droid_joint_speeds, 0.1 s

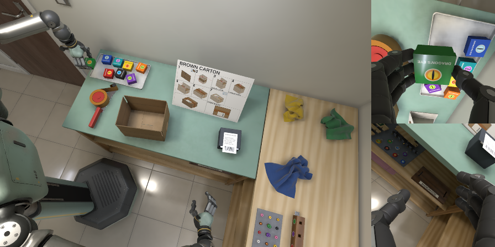R joints 68 53 -97 41 -30 60 96, 656 -427 90, 38 74 -56, 88 -10 46, 70, tips 0 -45 145, 23 43 147, 0 43 146, -23 43 147. L joints 70 87 -71 95 -83 2 -30, 435 556 176, 10 -7 -99, 60 80 0, 52, tips 0 36 145, 23 -34 146, 0 -34 146, -23 -34 146. Torso joints 805. Base. Camera 583 -397 1224, 16 31 -94, 88 -47 0

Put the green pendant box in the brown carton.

[0.00, 0.00, -0.01, 0.00, 0.02, 0.00, 0.02, 0.44, 0.000, 0.000, 0.000, 0.000, 0.000, 0.000, 0.000, 0.000, 0.000, 0.000, 0.000, 0.000, 0.80, 0.02, -0.71, 0.15, -0.09, 0.05, 0.07, 0.70, 0.000, 0.000, 0.000, 0.000, 0.000, 0.000, 0.000, 0.000, 0.000, 0.000, 0.000, 0.000, 0.001, 0.000, 0.000, 0.00]
